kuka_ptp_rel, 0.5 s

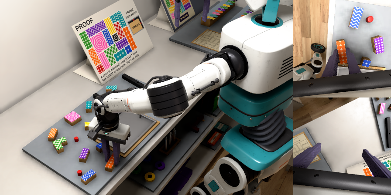R joints 104 20 -84 80 101 -103 76, 498 -82 263, 1 1 -100, 26 97 1, 128. L joints 46 119 -79 117 96 -55 -59, 203 548 44, 0 0 -100, 84 54 0, 23. Torso joints 371. Base. Camera -518 945 992, 61 -47 -63, -61 -79 0

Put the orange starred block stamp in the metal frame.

R: PTP_REL {A1 0.00, A2 -0.04, A3 -0.01, A4 -0.06, A5 -0.01, A6 0.00, A7 -0.02}
L: PTP_REL {A1 0.23, A2 3.08, A3 6.46, A4 2.03, A5 3.75, A6 -5.59, A7 9.64}
L: GRIP(12.4)
